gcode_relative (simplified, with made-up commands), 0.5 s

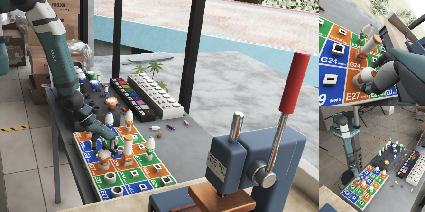R 361 490 98, 0 0 -100, 54 84 0, 33, tips 17 13 125, 13 78 125, 7 45 70. Base. Camera 1336 171 787, -80 43 -42, 44 90 10

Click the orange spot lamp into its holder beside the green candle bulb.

M100 (thumb) -0.9 1.5 -0.2
M100 (index) 1.3 1.9 0.0
M100 (middle) 0.0 -1.0 4.7
